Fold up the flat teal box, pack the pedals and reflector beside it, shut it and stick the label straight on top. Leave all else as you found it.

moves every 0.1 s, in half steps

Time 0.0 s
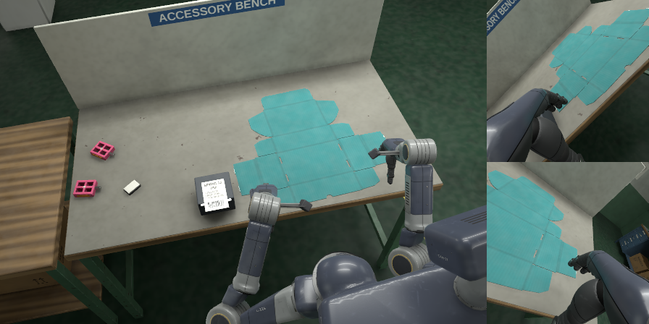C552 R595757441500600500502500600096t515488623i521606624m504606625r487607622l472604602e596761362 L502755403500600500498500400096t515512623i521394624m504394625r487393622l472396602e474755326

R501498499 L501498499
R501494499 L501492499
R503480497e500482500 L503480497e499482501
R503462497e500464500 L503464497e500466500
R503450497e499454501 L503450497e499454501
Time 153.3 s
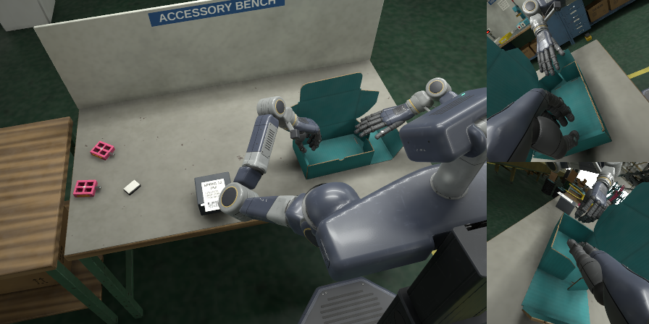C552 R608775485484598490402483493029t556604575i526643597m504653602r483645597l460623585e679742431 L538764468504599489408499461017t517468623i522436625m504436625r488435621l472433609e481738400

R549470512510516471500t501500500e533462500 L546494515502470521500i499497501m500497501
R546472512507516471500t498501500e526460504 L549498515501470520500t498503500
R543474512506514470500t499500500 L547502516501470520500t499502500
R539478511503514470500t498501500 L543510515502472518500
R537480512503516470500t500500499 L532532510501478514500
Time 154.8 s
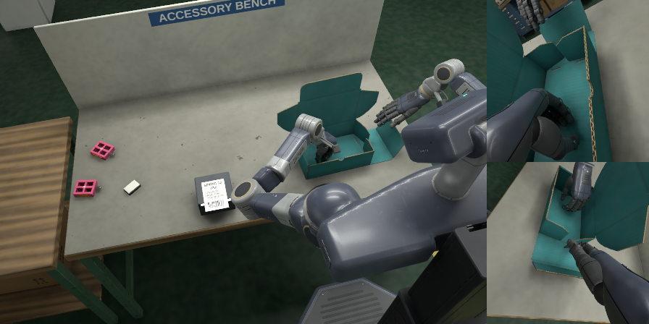C552 R627766491524597497404524516029t556604574i526643597m504653602r483645597l460623585e688725434 L552788474488599490425484435019t515473624i521439623m504437624r488433621l472431609e488742405

Li501492503m499494502
Li501490503m500493502
Li501489503
Li501488504m500492503
R496498502 Li500487504
Li500487504m499492503
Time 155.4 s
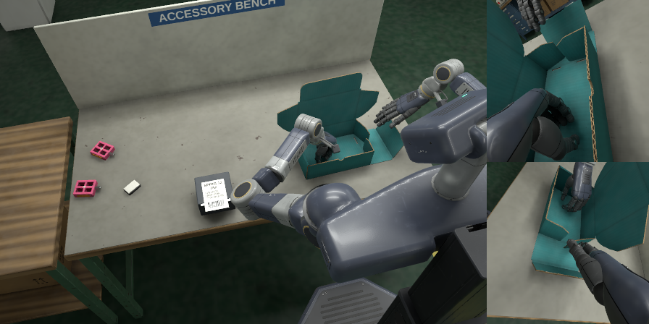C552 R627766491524597497404524516029t556604574i526643597m504653602r483645597l460623585e687725434 L552788474488599490425485435021t515473624i521438624m504435624r488433621l472431609e488742405

R497500500 Li500486503m499492503
Li500485503
Li500484503
R497504500 Li501483503m500492503
R494526495499500499500e500506497
R490550488e500518492 Li501482503
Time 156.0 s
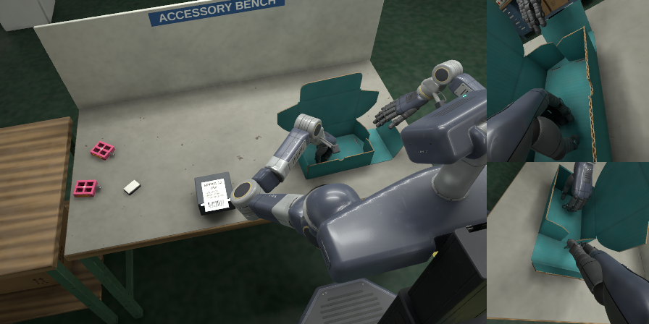C552 R626767491524597497404524516029t556604574i526643597m504653602r483645597l460623585e687726434 L552787474488599490425485435022t515473624i521437625m504434625r488433621l472431609e488742405

R482550481500504500500 Li501481503
R475536474500508500500
R467520470499510499500 Li500480503m499492504
R462508468500514497500 Li500479503
R456500468500516497500
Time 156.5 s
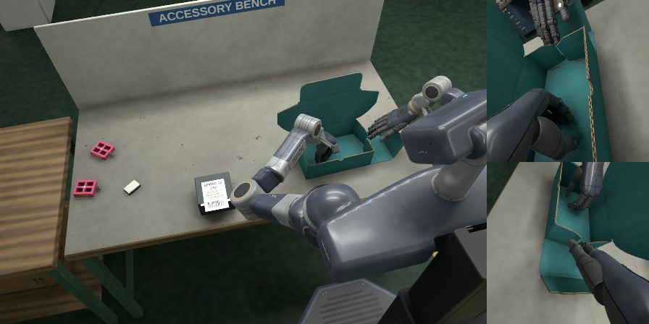C552 R619777483525597494406525523029t556604574i526643597m504653602r483645597l460623585e687731432 L552787474488599490425485435023t515473624i521436625m504433625r488433621l472431609e488742405

R456498471499520499500 Li501478503
R452498475499522499500e488498513
R451498480500522497500 Li501477502
R448498485498524496500
R446498488497526497500 Li501476502
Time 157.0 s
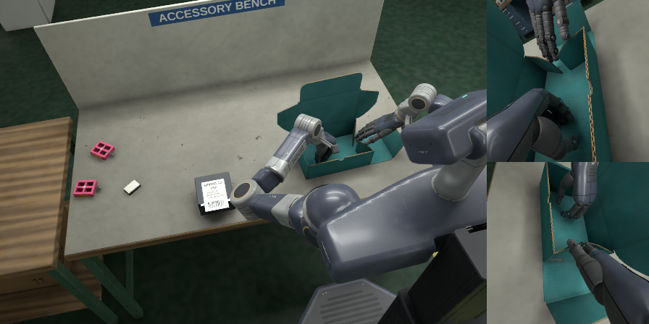C552 R606776477525596488414528542029t556604574i526643597m504653602r483645597l460623585e682731436 L552787474488599490425485435023t515473624i521436625m504433625r488433621l472431609e488742405

R446498494499526499500 Li501476502
R448498501499528499500 L496528496496498504500i501476502
R451498507499528499500 Li501475502m500493503
R457498509499524499500e463488529
R472498510499516499500m500501500e477488519 Li501475502
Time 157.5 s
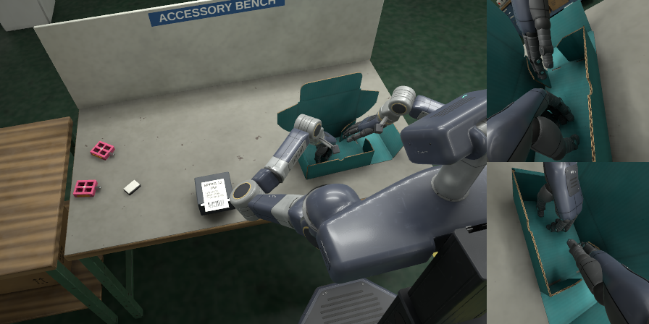C552 R592775476523595480427530561029t556604574i526643597m504653602r483645598l460623585e672731444 L552787474488599491425485435024t515473624i521435625m504432625r488433621l472431609e488742405

R489500506
Rr499500499 Li500474501
R501500501500500500500m500501499 Lm499494503
Rm500502497
Rm500500499 Li500475502m499495503
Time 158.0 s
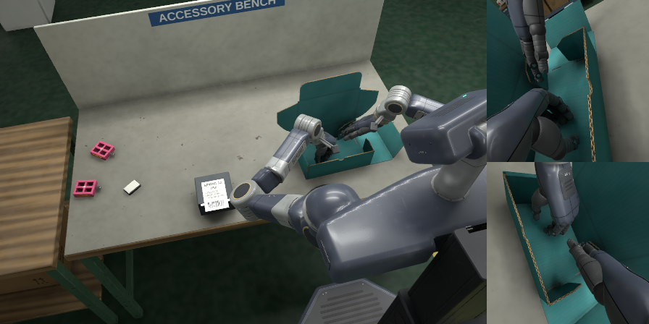C552 R591775477523595479429531563029t556604574i526643597m505653603r482644597l460623585e670730445 L552787474488599491425485435025t515473624i521433625m504432625r488433621l472431609e488742404

Rm500501499
R504500501500498500500r500501500 Li501476502
R520500499501488501500m500503496
R539498495501478501500m500501499 Lm500496503
R549494493500474503500m500501499 Li501477502
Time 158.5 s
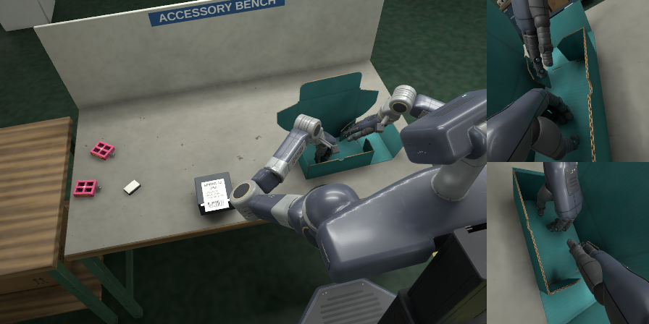C552 R594775476524595482425530559029t556604574i526643597m505653603r482645597l460623585e674730442 L552787474489599491425485435025t515473624i521433625m504432625r488433621l472431609e488742404

R551492498500472503500
R551486506503472503500m499501498
R554478512501472501500m500502497 Li501477502m499496503
R555464517500472503500e529478486
R553452522500474503500m500502497e528472490
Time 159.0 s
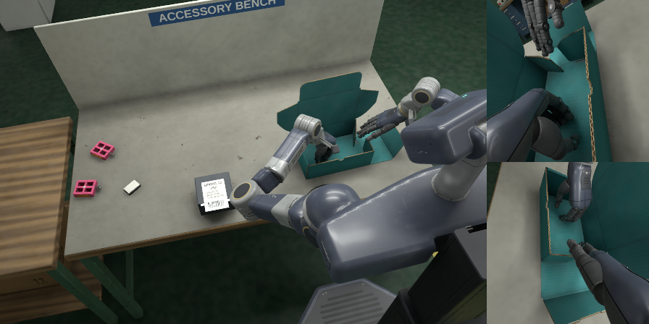C552 R610769478525596490410527536029t556604574i526643597m504653603r482645597l460623585e684728436 L552787474488599491425485435024t515473624i521433625m504433626r488433621l472431609e488742404

R542450522502476507500e520476493 Li501477502
R526454521501476514500
R511468521501478520500 Lm499496502
R498486517503478524500
R492494515503478527500
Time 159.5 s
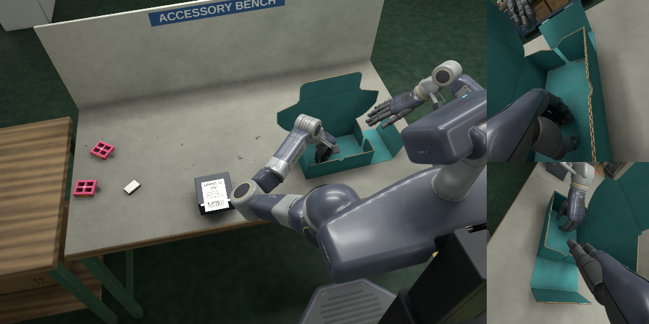C552 R615759483512599497402512515028t556604574i526643597m504652605r482645597l460623585e687727433 L552787474488599491425485435024t515473624i521434625m504433626r488433621l472431609e488743405

R492494515501478528500
R492494515500478527500
R491494516501478525500
R491494516503478527500
R492494515503478527500
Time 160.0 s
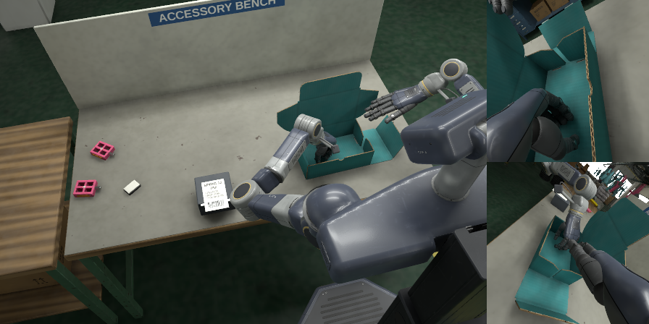C552 R612757487486599498401486494028t556604574i526643597m504652605r482645597l460623585e684734433 L552787474488599491425485435024t515473624i521434625m504433626r488433621l472431609e488743405

R495496509501486517500 Li502477502
R497500503
hold
Lm500496501
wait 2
R500502503 Lm499497501
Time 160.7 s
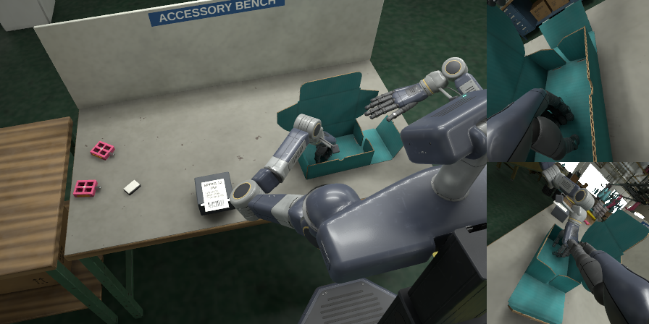C552 R612756488479598497403479488028t556604574i526643597m504652605r482645597l460623585e682735433 L552787474489599491426485435024t515473624i521433625m504433626r488433621l472431609e488743405

Li501477502
R501502501
Re506492500
hold
Li500477502
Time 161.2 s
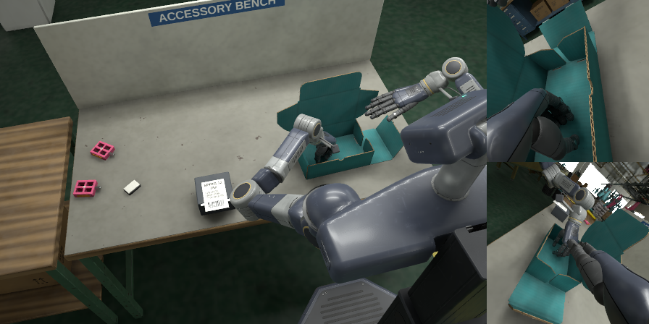C552 R612756489479598497403479488028t556604574i526643597m504652605r482645597l460623585e683734433 L552787474489599490426485435024t515473624i521434625m504433625r488433621l472431609e488742405

Rt503498501i500499502
Rt518481511i499491510m500497503r501498502l500499500 Lm500498501
Rt521452530i497482517m500482513r502489510l502497504
Rt501424544i496473521m500468518r503482516l505494507
Rt458409540i496473517m500465515r504470519l509488512 Lm501498501
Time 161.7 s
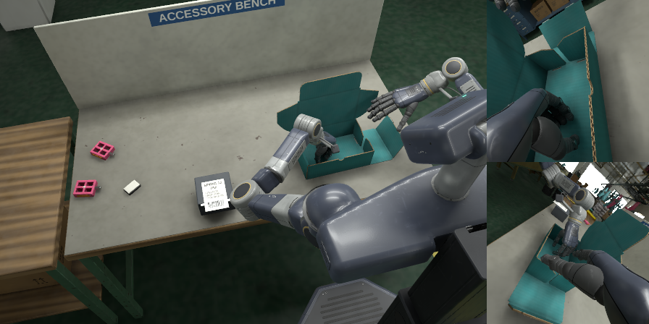C552 R612756489479598497403479488052t577564601i524627613m504634618r484636607l462621588e683734433 L552787474489599490426485435024t515473624i521434625m503433625r488433621l472431609e488742404

Rt441427523i497479511m500476507r503478513l509487512
Rt457459506m500486502r502483508
Rt480479497m500493501r501490503l503494505
Rt493491497l502497502
Rt494495498
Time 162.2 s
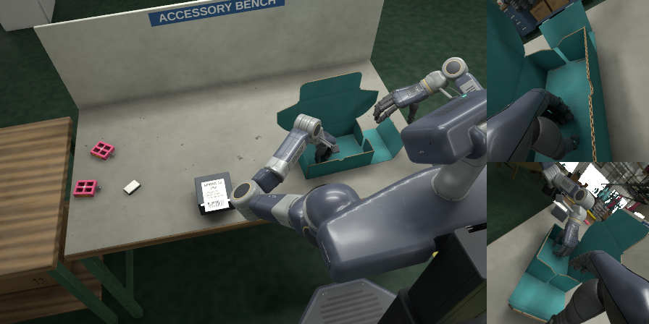C552 R612756489479598497403479488096t519489623i521606624m504607626r487607621l471605602e683734433 L552787474489599490425485435024t515473624i521434625m504433625r488433621l472431609e488742404

Rl501499501 Li500476502m500499501
hold
R501502501t499511501i500491501m500495499r500494500l500496502
R507506504499500504500t499512502
R512508505499498510500r500494500
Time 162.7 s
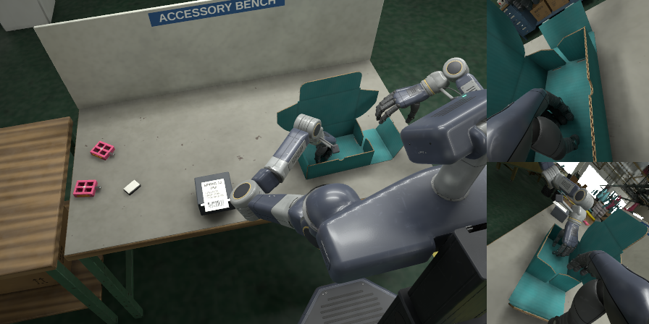C552 R613757489477597497404476488087t515497624i521597625m505602625r487601621l472601604e683735433 L552787474489599490425485435024t515473624i521434625m504433626r488433621l472431609e488742405

R514510505499498510500t500508500i500495500m499494500r500494500
R514510505499498510500t500505500i500494500m499494500r500494500l500498502 Lm500499500
R513510506499498510500t500505500i500494500m500494500r500494500l500491505
R512510505498498509500t500506500i500494500m500494500r500494500l500487505
R512512505498498509500t500506500i500494500m500494500r500494501l501500500
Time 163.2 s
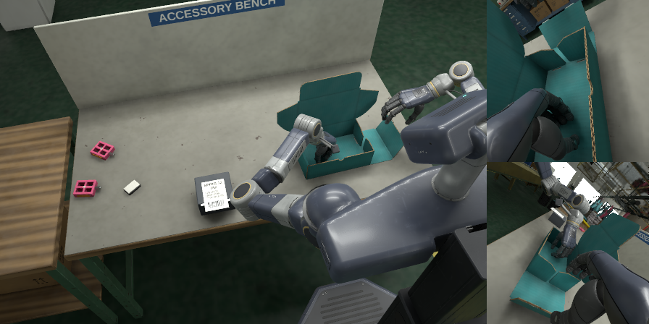C552 R616759490468595495407467486070t515506624i521589625m504594625r488593621l472591608e682738431 L552787474489599490425485435024t515473624i521434625m504432625r488433621l472431609e488742404

R510514504499498507500t500505500i500494500m500494500r500494501l501498501
R509518502499498504500t500505500i500494500m500495500r500494500l500492501
R506522503t500504500i500495500m500495500l500489502 Lm499500500
R501526501t500504500i500495500m500495500r500495500l500496501
R500530503t500504500i500495500m500495500r500495500l500496500 Li501475501
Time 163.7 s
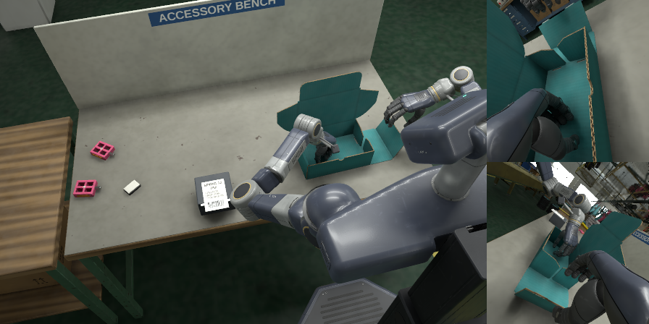C552 R618765490465593494408464485056t515513624i521581625m504586625r488585622l472586609e681740430 L552787474489599490425485435024t515473624i521434625m503433625r488433621l472431609e488742404

R499532501501500496500i500495500m500495500r500495500l500495500
R497532500t500503500i500495500m500495500r500495500l500496500
R497530500501500496500t500503500i500495500m500495500r500495500l500496500 Li501475502
R499526501500500494500t500504500i500495500m500495500r500495500l500496500e501500499 Lm501500501
R497522500500500494500i500495500m500495500r500495500 Li501476502
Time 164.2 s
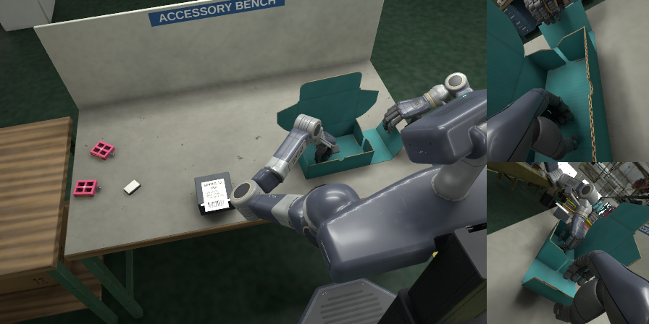C552 R618772491468595495406468485044t515517624i521574625m504579625r488577622l472578609e680742430 L552787474489599490425485435024t515473624i521433625m503433625r488433621l472431609e488743405

R497516500501500496500t500504500i500496500m500496500r500495500l500496500
R497512500501500496500t500504500i501496500m500496500r500495500l500496500
R497506500t500504500i501496500m500496500r500495500l500496500 Li500477503m500500501
R496502499500500497500t500504500i500496500m500496500r500495500l500496500
R496500499501500496500t500504500i500496500m500496500r500495500l500495500 Li500478503
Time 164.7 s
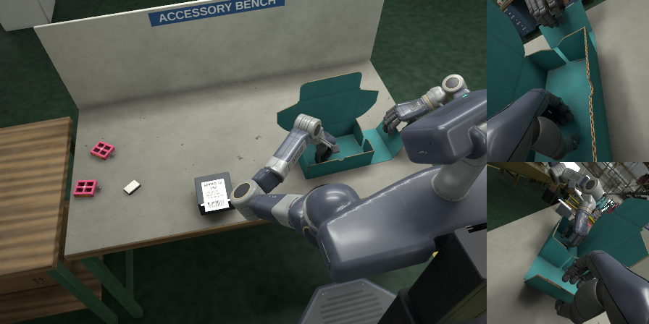C552 R617775490472596495405472485031t515523624i521567625m504572625r488569622l472572609e680743430 L552787474489599490425485435024t515473624i521434625m504434626r488433621l472431609e488743405

R494500500501500496500t500504500i500496500m500496500r500495500l500495500
R494500500501500496500t500504500i500495500m500496500r500495500l500495500
R496500499501500496500t500504500i500495500m500496500r500495500l500494500 Li500477502m500499500
R497500500501500496500t500504500i500495500m500496500r500495500l500494500
R497500500500500494500t500504500i500495500m500496500r500495500l501494500
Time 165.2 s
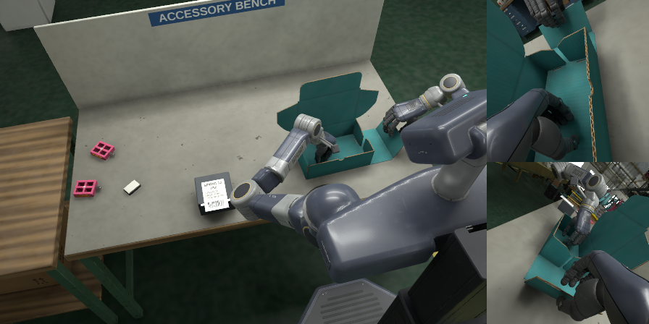C552 R617775490476597497404476485019t515529624i521560625m504566625r488561622l472563609e680742430 L552787474489599490425485435024t515473624i521434625m504433626r488433621l472431609e488743405

R494502500500500494500t500505500i500495500m500496500r500495500l501494500 Li500476502
R494502500501500493500t500505500i500495500m500496500r500495500l500494500 L496530496
R497502500501500493500t500505500i500495500m500496500r500495500l500494500 Li501476501
R497502500501500493500t500505500i500495500m500496500r500495500l500495500
R494502500501500493500t500505500i500496500m500496500r500495500 Li501475501
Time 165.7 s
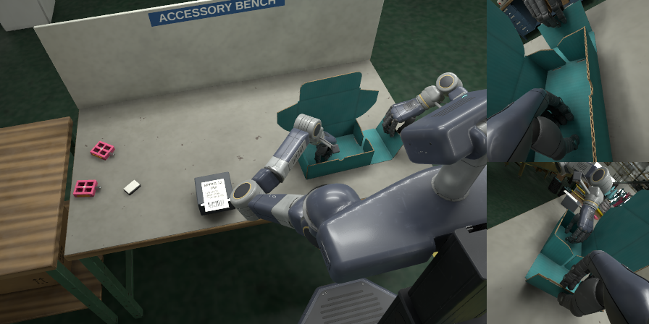C552 R616776490482598497403482484006t516535625i521553626m504560625r488554622l472554610e680741431 L552787474489599490425485435024t515473624i521434625m504434625r488433621l472431609e488743405

R494502500501500493500t499505500m500496501 Lm500499500
R496500499500500494500t499501500m500496501
R497500500500500494500m500495500r500500499
R493494499502500491500m500494499
R479472497502500486500t501515495i499493497m500497498r500498499l500496500
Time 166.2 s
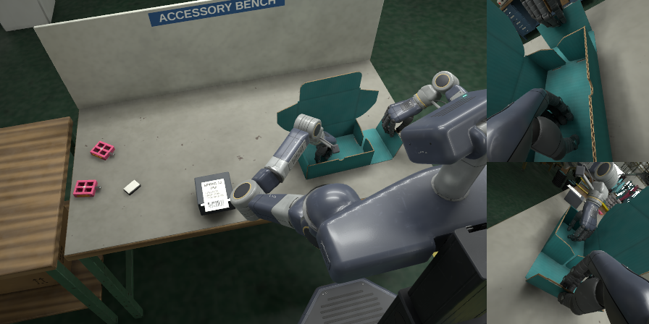C552 R615774490490599499402490484002t515535625i521551626m504553625r487553621l472553610e680739432 L552787474489599490425485435024t515473624i521434624m504433625r488433621l472431609e488743405

R467454494503500481500t503530488i498485494m500495497r501497499e500462527 Li501476503m499499501
R461450492502500483500t505541478i498479489m501492495r501495498e496458531
R457452491502500486500t506540478i499479489r501494497l502496498e489464530
R451456491502500489500t506540478i500478489l503494498e483468531
R447462490502502489500i499479489e479468532
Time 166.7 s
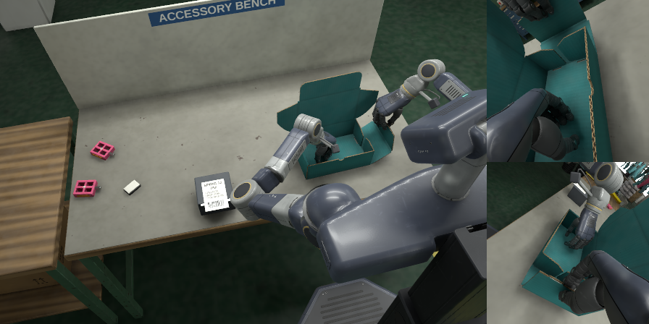C552 R604762487505600501402505483000t515538625i521549625m505551624r488552621l472553610e678729440 L552787474489599490426485435024t515473624i521434625m503433625r488433621l472431609e488742405

R443470489501502490500r501495498l502494498e473470532 Li500476502
R441476487501502490500i498480490 Li500475502
R439484487501502490500
R434492486501504490500 Lm501499501
R434500486501504490500 Lm501499500
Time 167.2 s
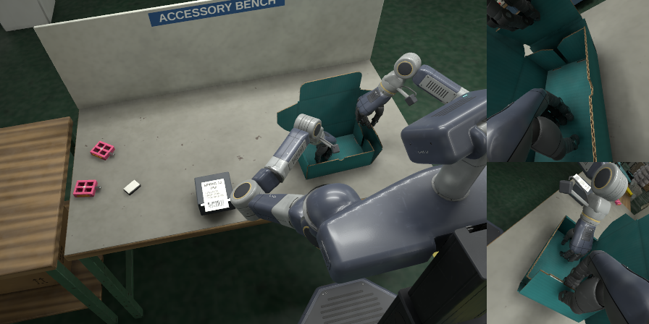C552 R589756484517599503403517483000t515537625i520549625m505551624r488552622l472555611e668721450 L552787474489599490426485435024t515473624i521434625m504433625r488433621l472431609e488742405

R446504488502504491500t503526489i499488494m500496498r500497499l501495498
R470504494t501505499i500498499m500499500r500499500l500499500 Li501474501
R492502500t500499500i500501500m500501500r500501500l500501500
R500498503t500498500i501502500m500503500r500502500l500502500 Lm500501500
R501496501t500498499i500503500m500504499r500504500l500503500
